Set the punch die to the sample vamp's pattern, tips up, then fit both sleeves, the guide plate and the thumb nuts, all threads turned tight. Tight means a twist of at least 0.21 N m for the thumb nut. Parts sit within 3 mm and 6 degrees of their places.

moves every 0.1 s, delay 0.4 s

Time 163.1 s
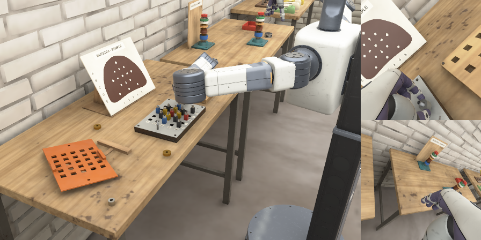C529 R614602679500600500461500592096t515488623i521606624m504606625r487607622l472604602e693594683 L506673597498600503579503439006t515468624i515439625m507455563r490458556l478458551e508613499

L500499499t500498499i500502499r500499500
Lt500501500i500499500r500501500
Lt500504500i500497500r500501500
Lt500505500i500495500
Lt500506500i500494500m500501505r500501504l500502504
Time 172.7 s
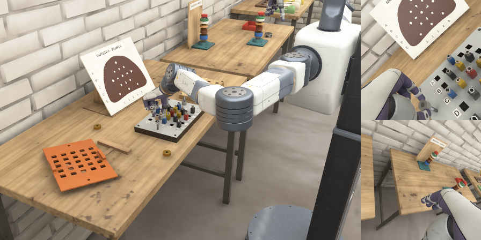C529 R615602679500600500461500592096t515488623i521606624m504606625r487607622l472604602e693594683 L480663544497600501579503439007t515469624i515439626m507455563r490457556l478458551e535608453

hold
hold
hold
L501505500
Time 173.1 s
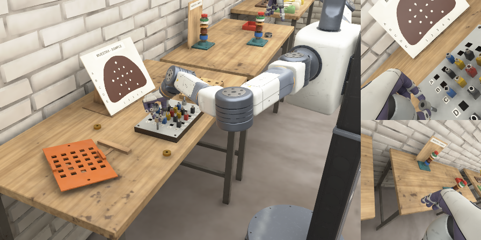C529 R614602679500600500461500592096t515488623i521606624m504606625r487607622l472604602e693594683 L480665544497600501579503439007t515469624i515439626m507455563r490457556l478458551e535609453

L501510500
L501514500
L500515500
L500514500
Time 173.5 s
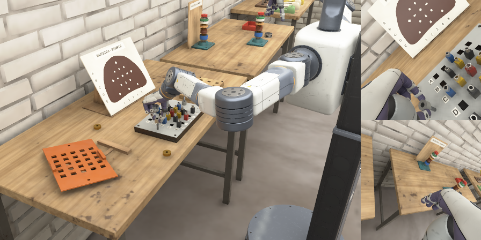C529 R614602679500600500461500592096t515488623i521606624m504606625r487607622l472604602e693594683 L480666544497600501579503439007t515469624i515439626m507455563r490457556l478458551e535609453

L500511500
L500507500
L500505500
hold
